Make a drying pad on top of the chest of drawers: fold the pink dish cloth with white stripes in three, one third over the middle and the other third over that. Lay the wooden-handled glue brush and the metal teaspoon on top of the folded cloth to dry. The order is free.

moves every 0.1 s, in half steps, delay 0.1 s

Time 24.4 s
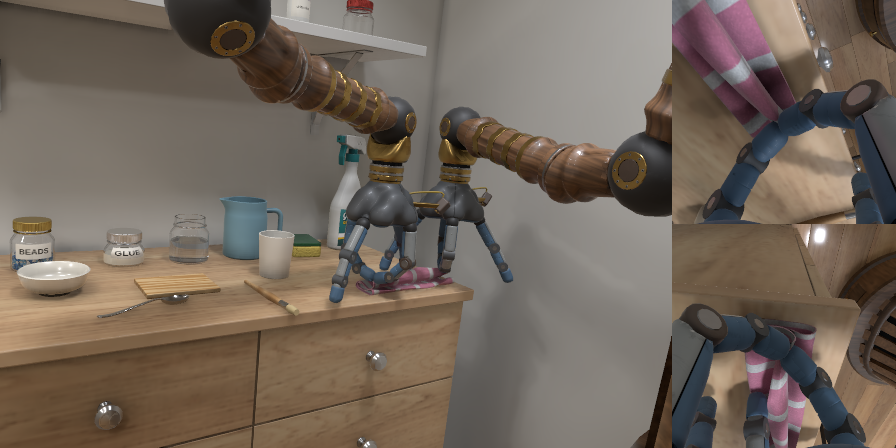C511 R559566511500600500488500401000t500492663i628500672m500510663r383500676e600504415 L523566480500600500581500441000t500508663i617500676m500490663r382500676e466470396

R506506490t500492500i514500489m500507501r478500486 L506504490t500508501i516500490r483500489
R509504484t500494501i512500491r485500489 L510504485i515500489r485500489
R512500481t500498500r491500493 L512500481i510500491r491500492
R518494477 L514494475e495502496
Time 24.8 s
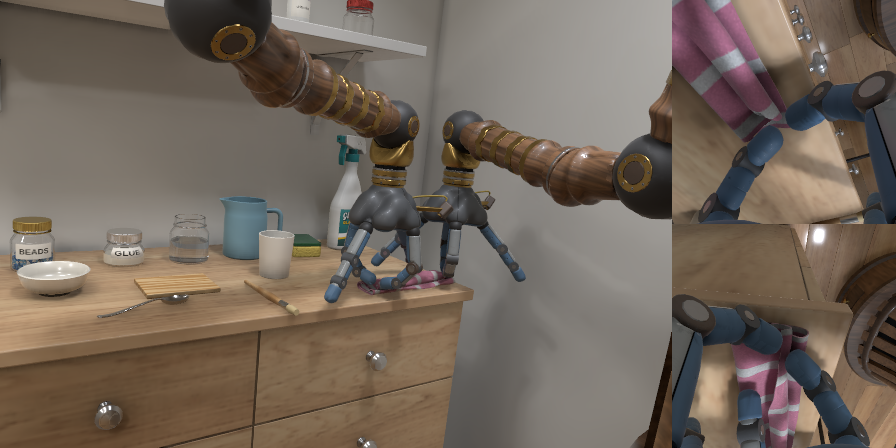C511 R561567509500600500488500401013t500484663i644500659m500516663r358500661e601505413 L524567479500600500581500441012t500516663i639500664m500484662r359500662e467471395

R521488474 L517488473r496500496
R517474479 L515476474i502500499
R513466484i502500498r499500499 L511468478
R508476490 L503476488
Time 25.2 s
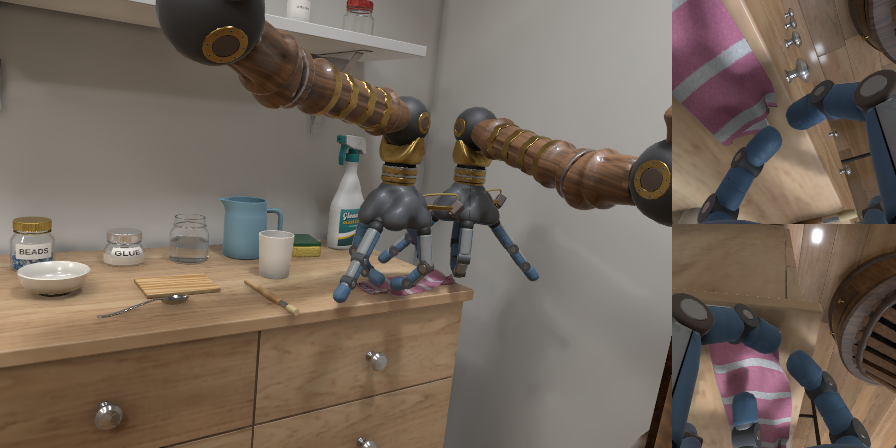C511 R565564504500600500488500401014t500483663i644500659m500517663r355500659e604506408 L528564474500600500581500441013t500516663i646500657m500484663r358500661e465472393

hold
Rr498500498 Lr495500496
hold
L497498497t500503500m500497500r497500497
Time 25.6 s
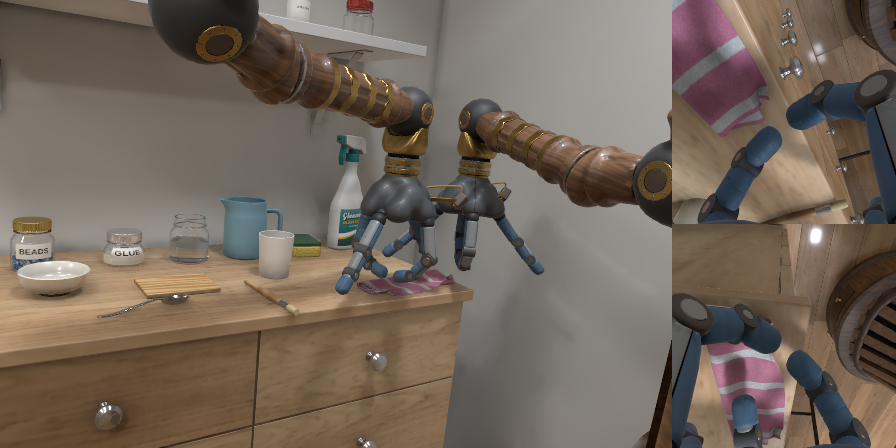C511 R566562504500600500488500401014t500483663i644500659m500517663r356500659e604506407 L528562472500600500581500441013t500516663i646500658m500484663r357500660e464472392

L487496490
R498498495503500499500t500497500m500503500 L469496486500502500500
R488496487503504499500t500495500m500505500 L441496476500504500500e457496472
R473496476500508500500 L418496467500504500500e442494457
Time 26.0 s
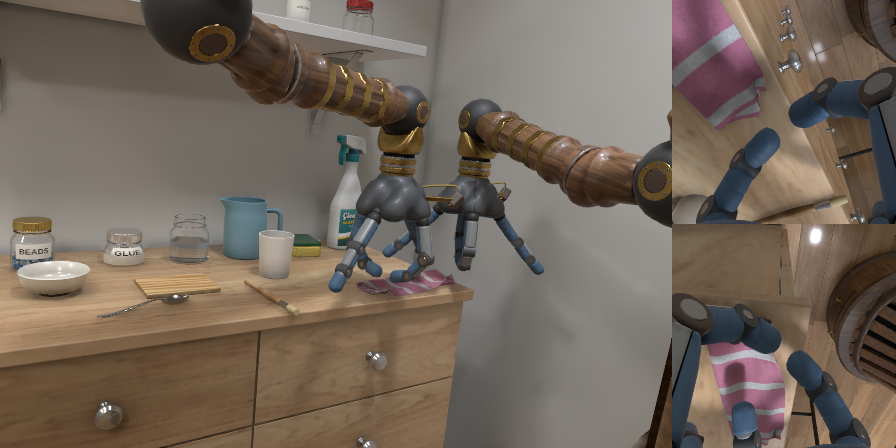C511 R566562503500600500488500401015t500483663i644500659m500517663r356500659e604506407 L525561471500600500580500441018t500519663i646500658m500481663r354500657e461472390

R452496457500516500500 L405496464500504500500e437496447
R433494441500524500500 L402498461500506500500e441496444
R424494433500526500500 L400498460500506500500e442492445
R422494430500526500500 L399496462499506502500e444488445
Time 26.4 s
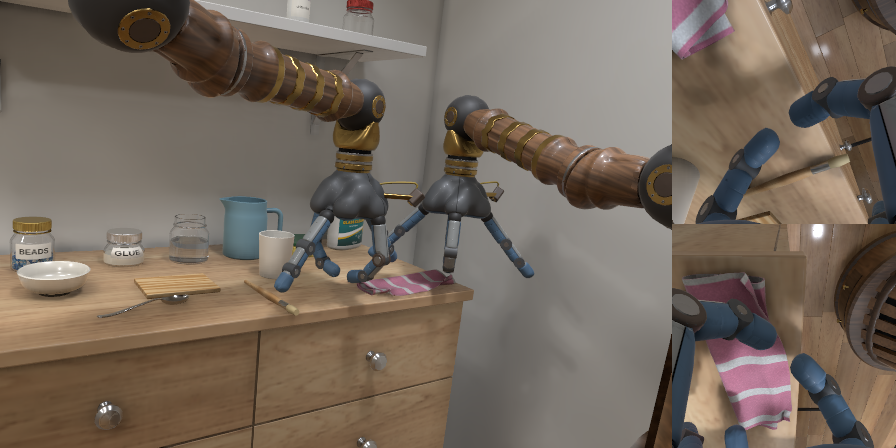C511 R556561495500600500476500403024t500478663i644500659m500522663r356500659e605507403 L505561464500600501578500437019t500519663i646500658m500481663r354500657e447472378

R421496429500526500500 L401496462497506501500e450486448
R420496431499526502500 L403498461498504499500e452482447
R420498431499526502500 L401498462499504502500e454480447
R420498431499524502500 L401496462499506502500e457480451
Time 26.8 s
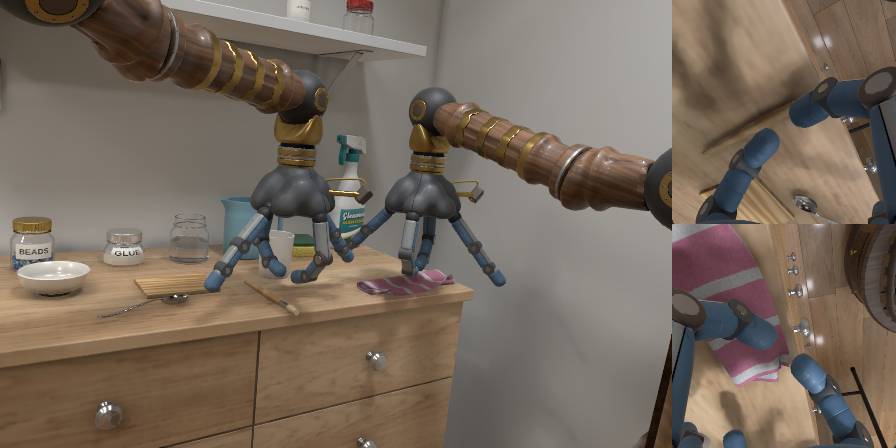C511 R538560480501600501457501410024t500478663i644500659m500522663r356500659e604507400 L483561455500600501575500434019t500519663i646500658m500481663r354500657e435469364

R419500433499520502500 L403496463498506499500e460480449
R419500433497520501500 L401496462498504499500e464478451
R419500433497520501500 L403498461499504502500e467476454
R418500435499520502500 L405498464499504502500e470476456
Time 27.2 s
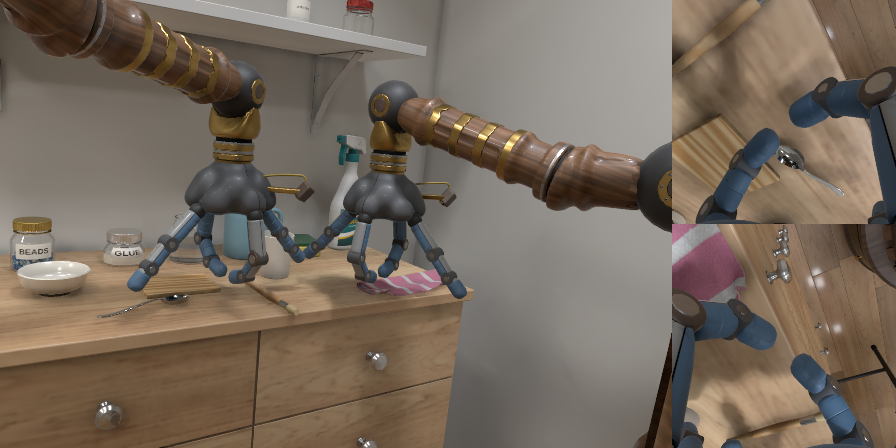C511 R519560464501600501441501419024t500478663i644500659m500522663r356500659e600506400 L460560447501600500572500431019t500519663i646500658m500481663r354500657e426464351

R418502441499522502500 L412504467500504500500e476482462
R415502453499522502500 L423512471500504500500
R416506477499522502500 L446518478499504502500
R421508505499520502500 L470516488
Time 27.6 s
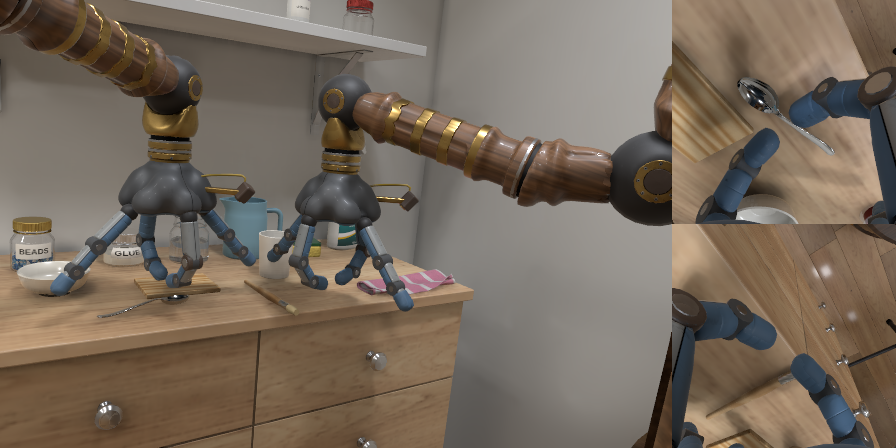C511 R500561451501600501429501430024t500478663i644500659m500522663r356500659e592505404 L440562439500600501570500428019t500519663i646500658m500481663r354500657e420460341

R427510527499518502500 L490508494
R437510539499516502500 L499502497
R454508535501512503500
R471504523500508504500
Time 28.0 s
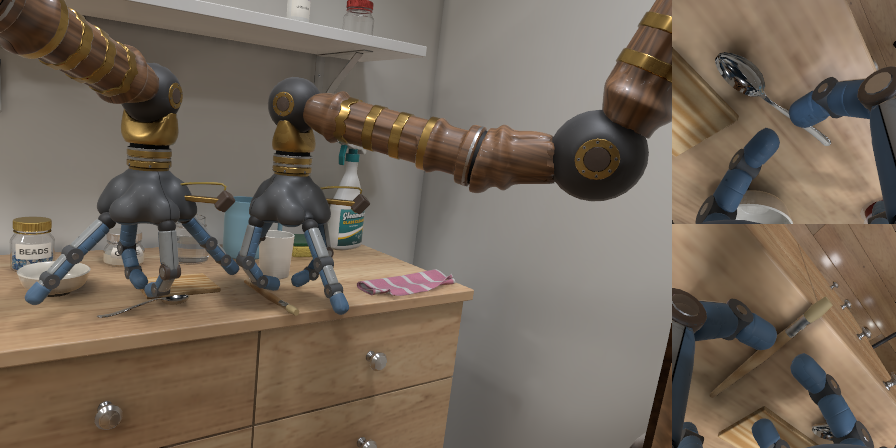C511 R482564457502600500418502442024t500478663i644500659m500522663r356500659e575499414 L435564438500600500569500428019t500519663i646500658m500481663r354500657e420460340

R489500511
R500498504
hold
hold
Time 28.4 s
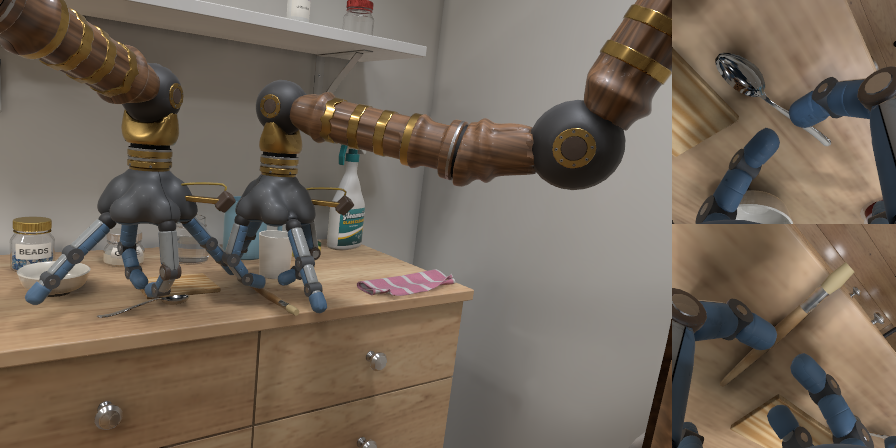C511 R479565459500600500417500444024t500478663i644500659m500522663r356500659e574498415 L436564438500600500569501428019t500519663i646500658m500481663r354500657e420460340

hold
hold
L504498501
R504500501 L506498502
hold
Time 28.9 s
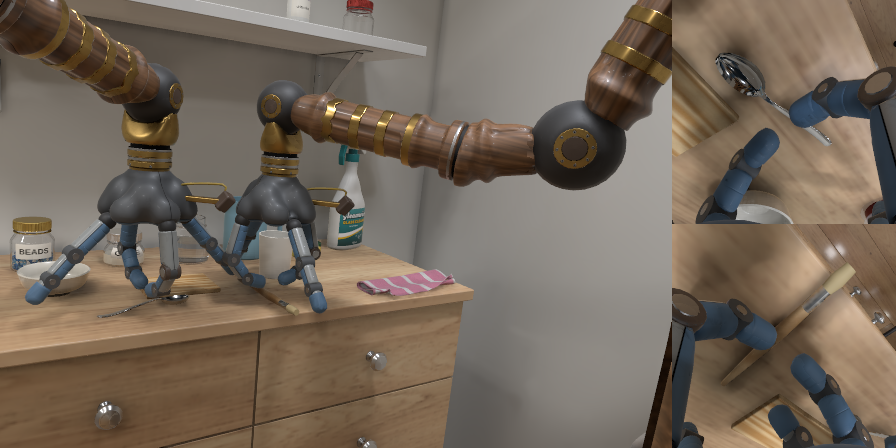C511 R479565459500600500417500444024t500478663i644500659m500522663r356500659e574498415 L435564438500600500569500428019t500519663i646500658m500481663r354500657e420460340

hold
hold
R502506501 L503506499498500499500
R504516501500498500500 L504516501
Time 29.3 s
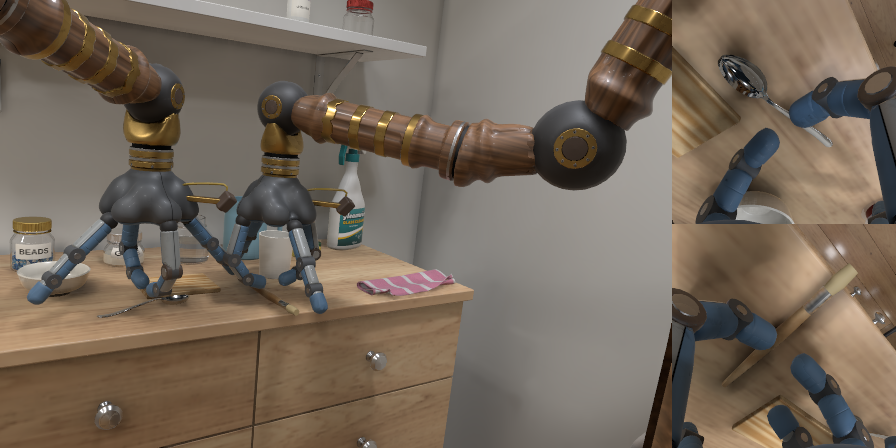C511 R479565459500600500417500444024t500478663i644500659m500522663r356500659e574498415 L436565438500600500569500428019t500519663i646500658m500481663r354500657e420460340

R503522503 L504522501
R502522501500498500500 L502522501
R503518499 L502518501
R503512499 L502512501
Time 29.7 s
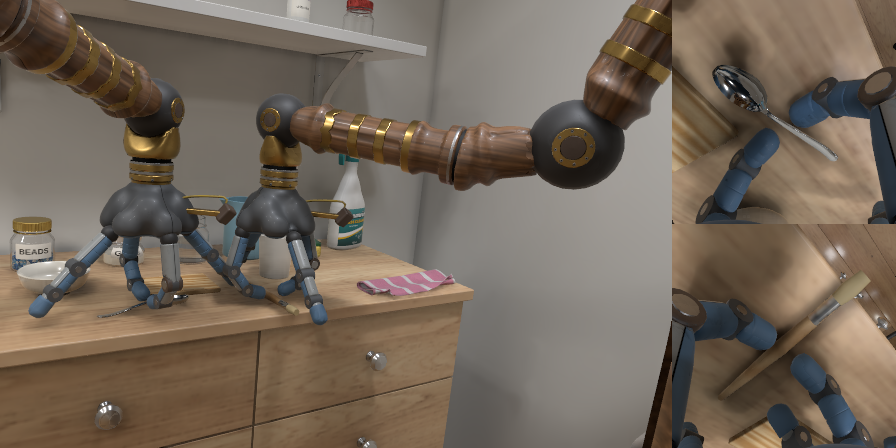C511 R479570460500600500418500443024t500478663i644500659m500522663r356500659e574498416 L436570439500600499569499428019t500519663i646500658m500481663r354500657e422463342

L503504499
R503500499
Rt500503500i502500498m500497500r498500498 Lt500497500m500503500
Rt500505500m500495500 Lt500495500m500505500
Lt500495500
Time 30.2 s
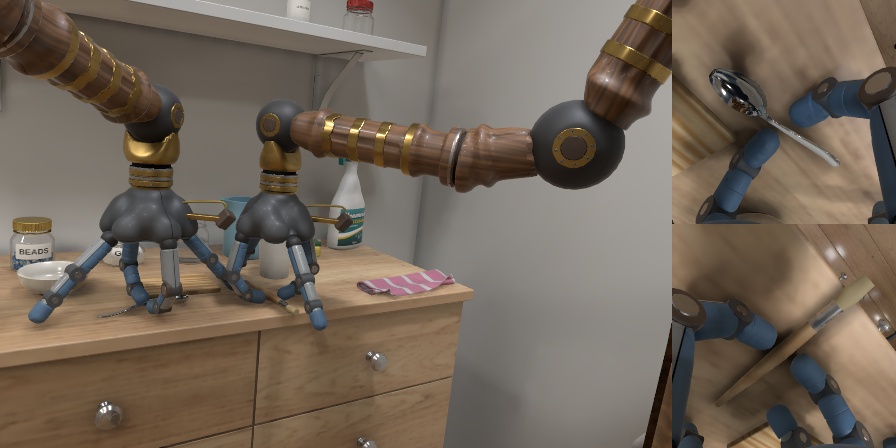C511 R479571460500600500418500443023t500479663i644500659m500521663r356500660e574498415 L436571439500600500569500428018t500519663i646500658m500481663r354500657e423463342

Rt500505500m500495500 Lt500495500m500505500
Rt500505500m500495500 Lt500495500m500505500
Rt500505500m500495500 Lt500495500m500505500
Rt500505500m500495500 Lt500495500m500505500
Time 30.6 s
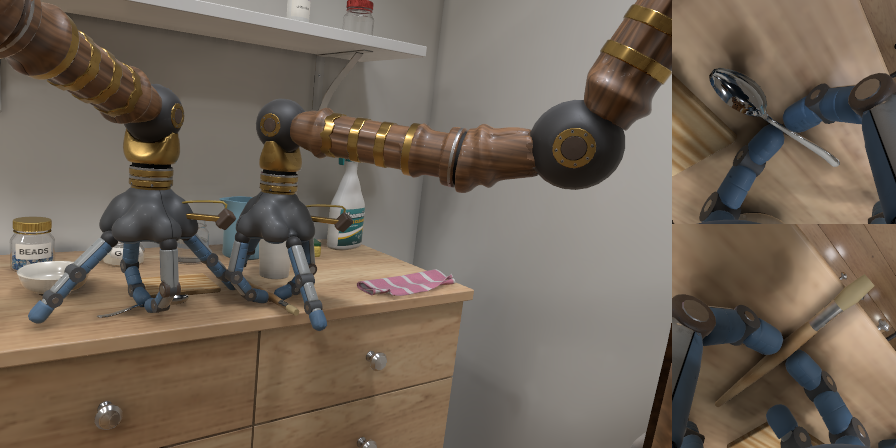C511 R479571460500600500418500443010t500485663i643500660m500515663r357500660e574498415 L436571439500600500569500428006t500512663i646500658m500487663r354500657e423463342

Rt500501499i502500498m500498498r498500498 Lt500499499m500502498r501500501
Rt500502497i499500501m500495496r501500501 Lt500498497i497500502m500505495r505500504
Rt500503496i494500505m500494494r506500505 Lt500497496i492500507m500507494r507500506
R502498501t500504497i492500507m500493496r508500507 Lm500506496r508500506
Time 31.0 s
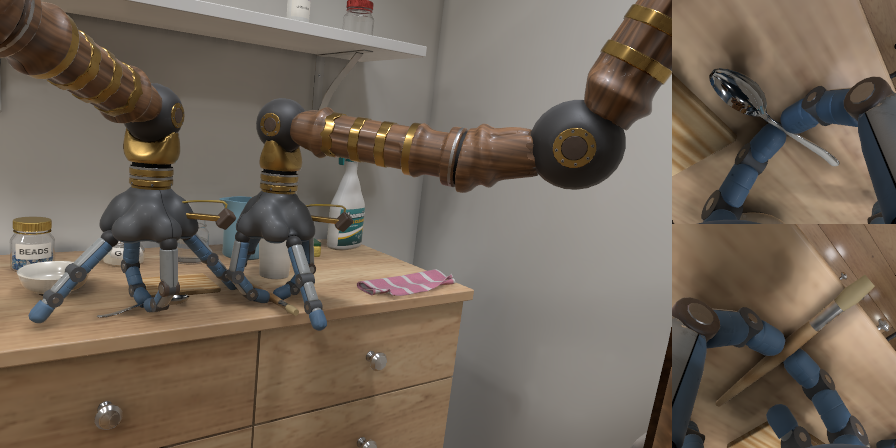C511 R479571460500600500418500443008t500487663i642500661m500514663r358500661e574498415 L436571439500600500569500428002t500511663i645500658m500489663r355500658e423463342

R502492501i491500507m500494497r509500507 L503492499i492500506r508500506e495492507
R503486499i492500506r508500506 L503486499i492500506r508500506
R503482499 L503482499i492500506r508500505
R503480499i497500502r504500502 L503478499i492500505r508500505
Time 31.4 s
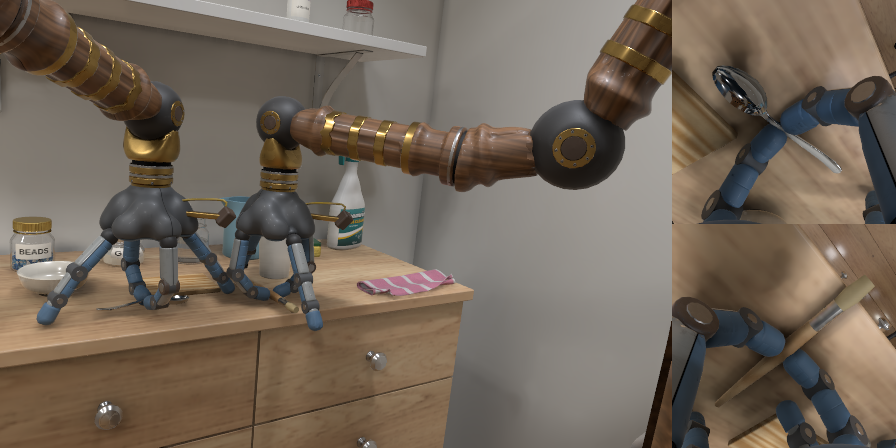C511 R479570460500600500418500443007t500487663i633500669m500513663r367500668e574498415 L436570439500600500569500428001t500510662i635500666m500489663r365500666e422462342

R503472499 L502470501i493500505r508500505
R503466499 L502466501i496500502r508500505
R503468499 L503468499i496500502r509500505
R502472501i498500501r495500497 L503472499i500500499r509500504
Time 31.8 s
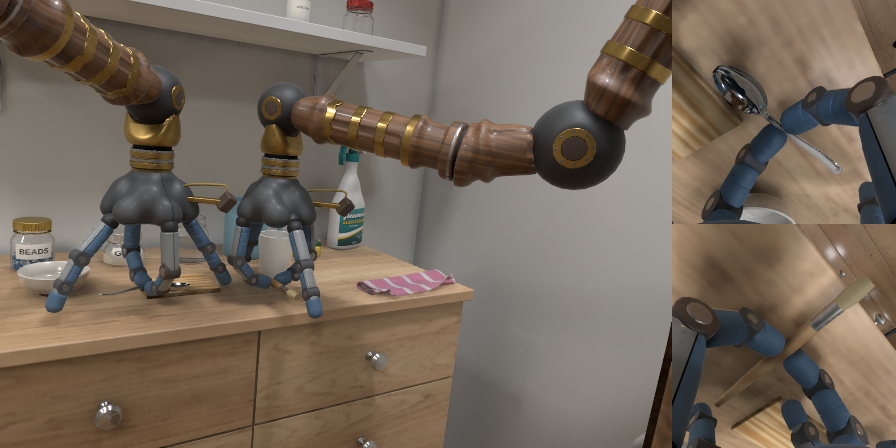C511 R479564460500600500418500443007t500487663i630500671m500513663r376500674e574498415 L436564439500600500569500428001t500510662i629500671m500489663r374500672e420460341

R502484501 L503482499r508500504
R503494499
Ri497500502
hold
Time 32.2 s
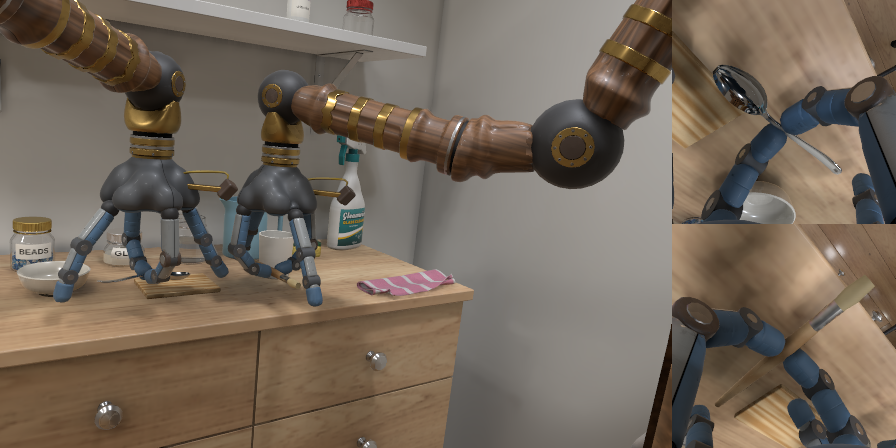C511 R479561460500600500418500443007t500487663i627500672m500513663r372500672e574498416 L436560439500600500569500428001t500510662i622500675m500489663r384500677e419459340

R503496499
R507486492500504500500
R516474483500508500500i500500499
R528456473500516500500
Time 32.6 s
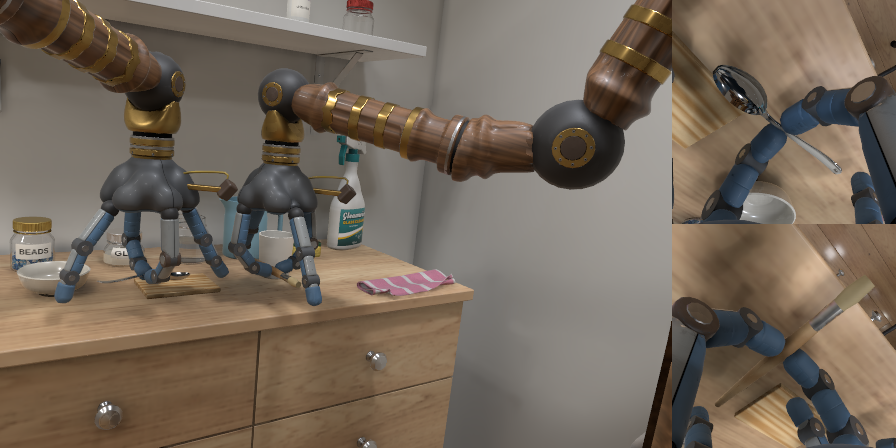C511 R479560459500600500417500444007t500487663i625500673m500513663r371500671e574498415 L436560439500600500569500428001t500510662i622500675m500489663r385500677e419459340

R542444470498526499500i499500500 L504498500502500501500
R563452488498540499500i495500502 L516498504
R578466514498552499500i494500503 L529496507e503500519
R585486540498560499500 L552488516500502500500e505500530
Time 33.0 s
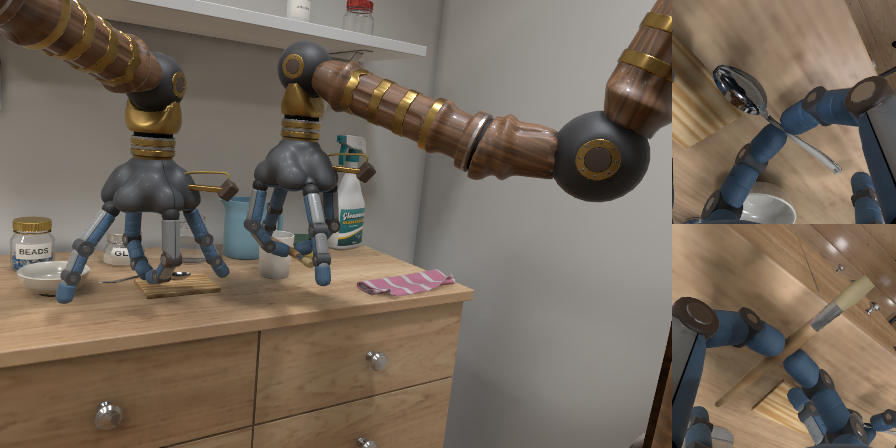C511 R488549454500600500408500462007t500487663i623500674m500513663r371500671e581501411 L437560439500600500569500428001t500510662i622500675m500489663r385500677e420460340

R589500557500562500500i495500502 L572482525500504500500e511504537
R589506562501562498500 L586480528500506500500e517508543
R588506561499562497500 L590478529500506500500e517506548
R586506560499562497500 L585480525500504500500
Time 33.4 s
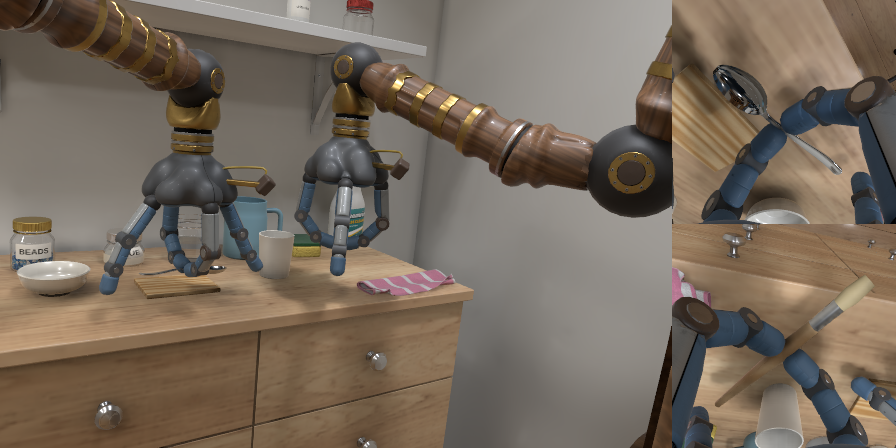C511 R507548466499600500400499508007t500487663i617500677m500513663r371500671e590504407 L451557444500600500567500426001t500510662i622500675m500489663r385500677e422460347

R586508560501560498500 L577484524500504500500
R580516558501556498500 L556492516
R573528555500550500500 L537496510
R565538552502542501500 L517498505
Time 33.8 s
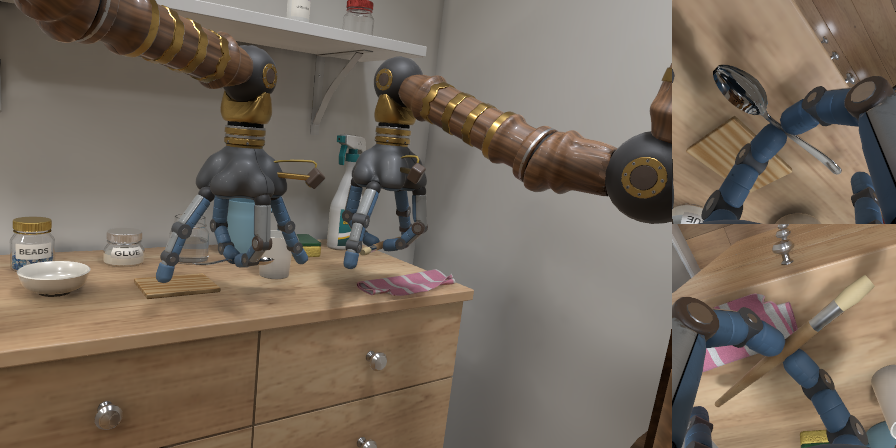C511 R525551479500600499415500552007t500487663i616500677m500513663r371500671e596505406 L467554449500600500565500424001t500510662i622500675m500489663r385500677e426462356

R557544546503536499500
R547546538501530498500 L501498498
R538542530500522500500
R523532518502514501500
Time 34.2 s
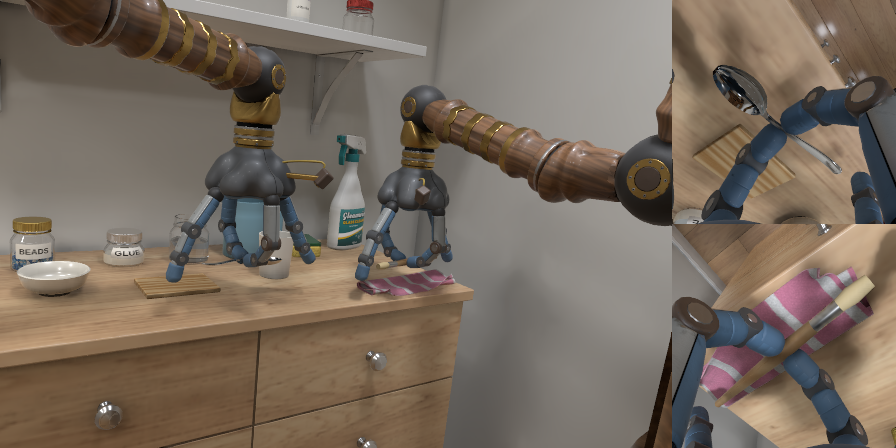C511 R538560490500600499433501575007t500487663i616500677m500513663r371500671e599505407 L469554450500600500565500424001t500510662i622500675m500489663r385500677e427463357

R512524507
R506520502
R503518499t500503498m500496497
R501510498t500501499m500499499
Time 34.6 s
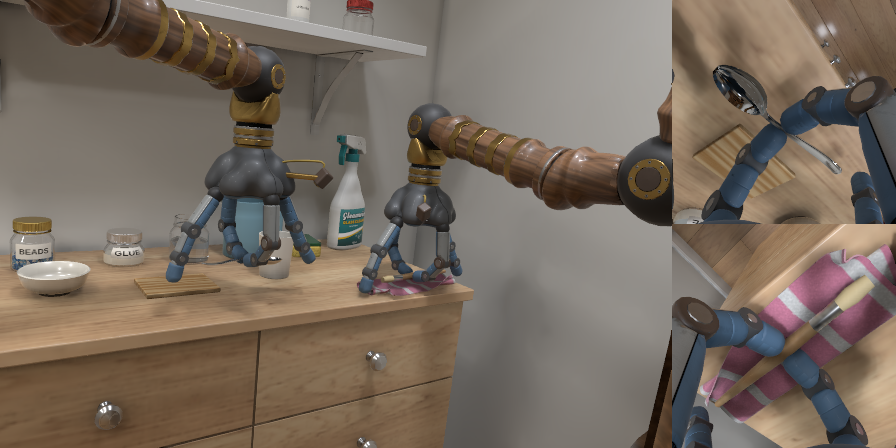C511 R541567493500600499438500579007t500487663i616500677m500513663r371500671e599506407 L469554450500600500565500424001t500510662i622500675m500489663r385500677e427463357

Rt500499500m500501500
Rt500498500m500501500
Rt500498500m500502500
R503500499t500497500m500502500
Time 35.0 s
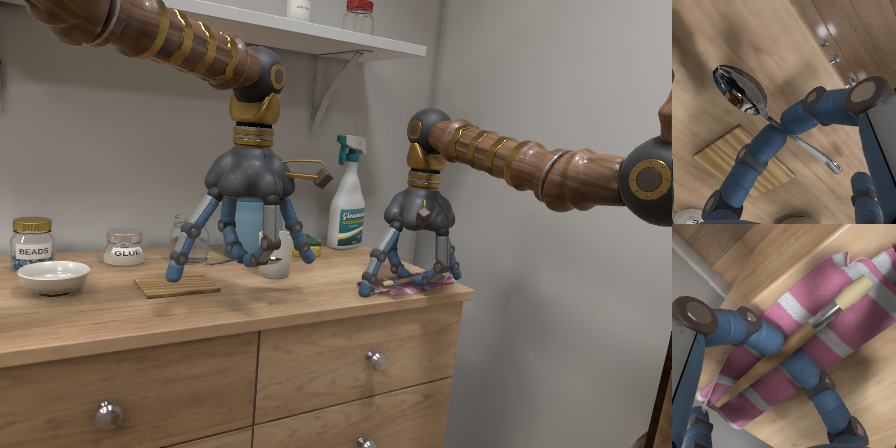C511 R541568493500600500438500579010t500485663i616500677m500515663r371500671e600506406 L469554450500600500565500424001t500510662i622500675m500489663r385500677e427463357

Rt500496500m500504500
hold
hold
hold
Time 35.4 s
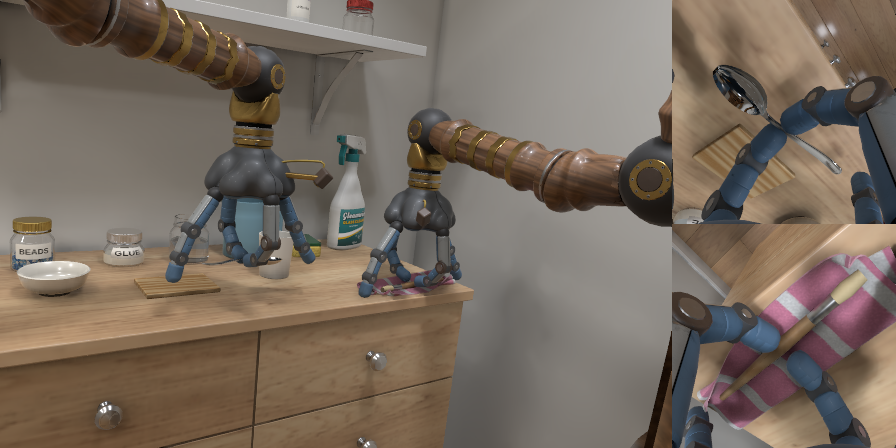C511 R541568493499600499438500579017t500481663i616500677m500518663r371500671e600506406 L469554450500600500565500424001t500510662i622500675m500489663r385500677e427463357

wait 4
R501500498
hold
Ri499500501
hold
hold
R501488498501502498500 L514498508
R501474496 L529500518e512500530
R506458496503500499500i507500496r496500497 L551502533e525502551
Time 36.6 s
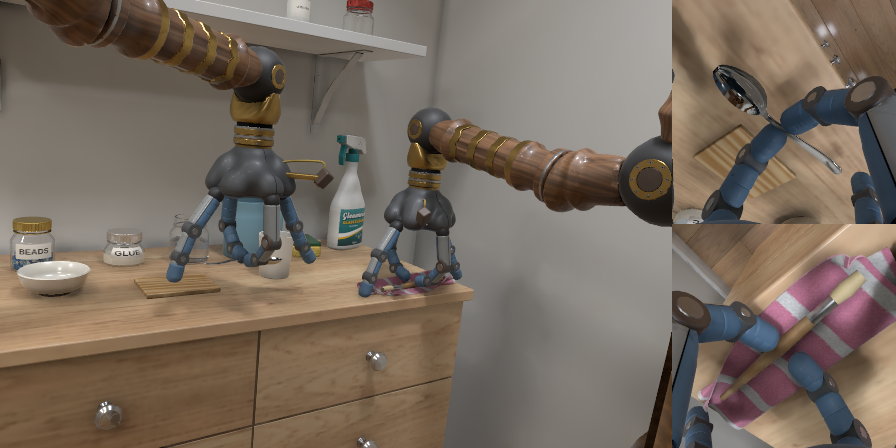C511 R541567492500600499439500579018t500481663i616500677m500519663r371500671e599506406 L470554451500600500565500424001t500510662i622500675m500489663r385500677e427463358

R516450493t500498500i517500491m500503500r492500494 L569504547e539506565
R536456484t500494500i521500487m500506500r494500495 L584504555e549508576
R560470474i516500490r487500490 L587504558e555508578
R576484466i515500489 L587504558e558504575
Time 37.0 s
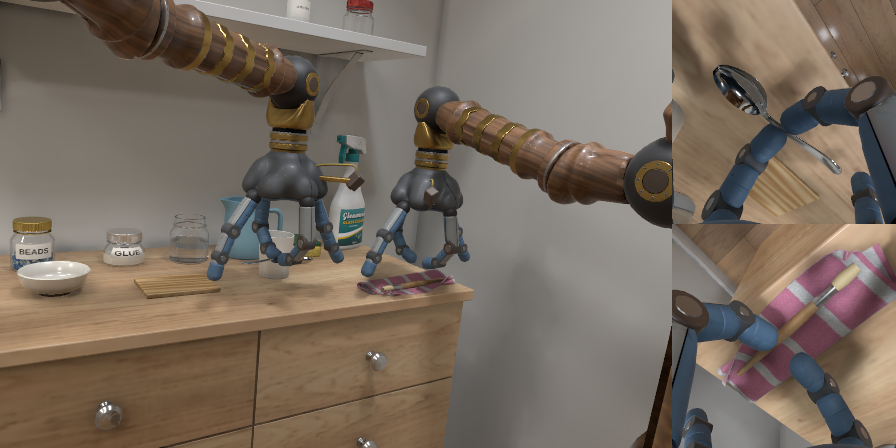C511 R545558491500600501439500579022t500479663i629500670m500521663r368500669e602506404 L484555461500600499565499424001t500510662i622500675m500489663r385500677e435464372

R583494460t500499500r490500492 L585506556e561500574
R585498459i507500494r495500496 L585506556e566498572
R585498459i503500497r496500496 L585506558e571496571
R585498459i502500498 L584506559e574494568
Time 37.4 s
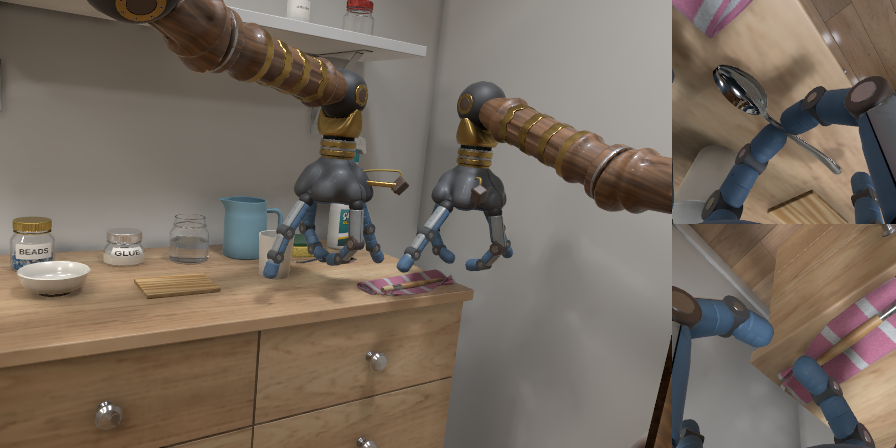C511 R563556483500600501439499579030t500475663i644500660m500524663r358500661e612507393 L503557474500600499565499424001t500510662i622500675m500489663r385500677e449464389

R585498459r497500497 L584504559e577492565
R580498461 L585504558e582486563
R572498466 L583504557e588484561
R552498473 L576506556e588482555
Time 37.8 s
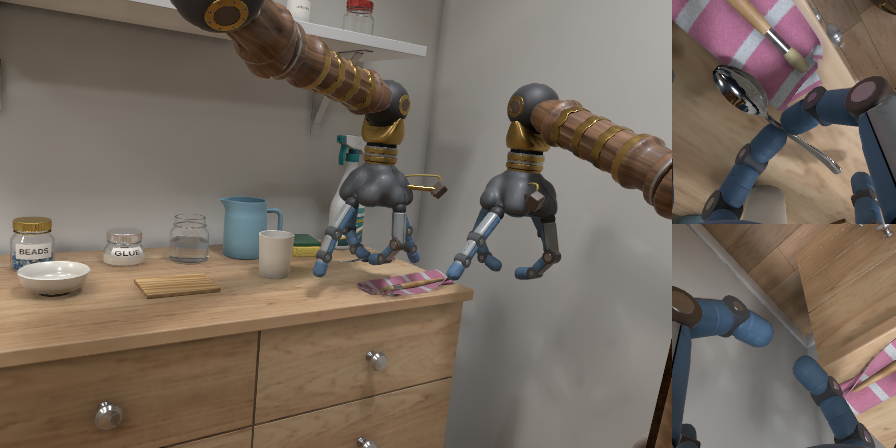C511 R581556474500600501439499579030t500475663i646500658m500524663r355500658e622507380 L522559487500600499565499424001t500510662i622500675m500489663r385500677e466462404

R529498481 L569508549e585482547
R513498490 L551506535
L530504523
L511500511
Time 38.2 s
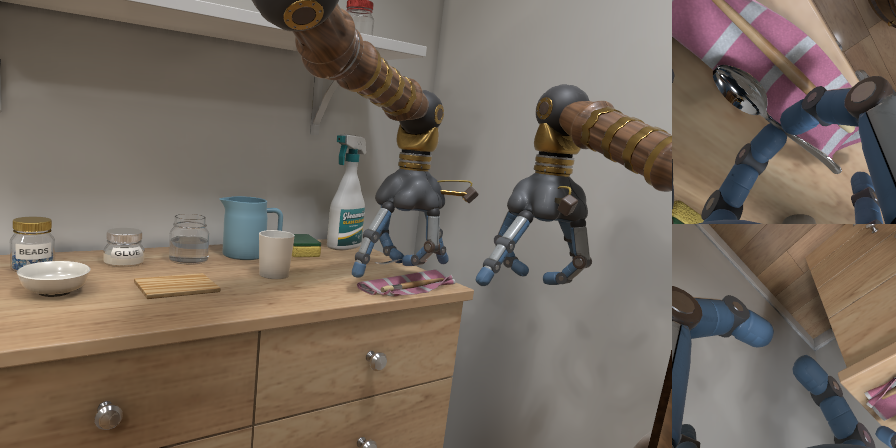C511 R589555470500600501439500579030t500475663i646500658m500524663r354500658e625506374 L538561498500600499565499424001t500510662i622500675m500489663r385500677e485458414

hold
hold
hold
hold
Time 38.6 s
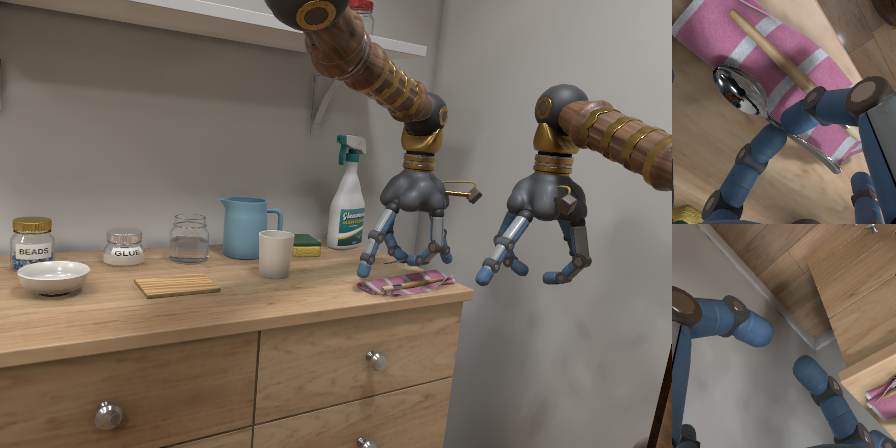C511 R589555470500600500439500579030t500475663i646500658m500524663r354500658e625506374 L539561500500600500565500424001t500510662i622500675m500489663r385500677e487458415

hold
L497498497
L495498496
hold
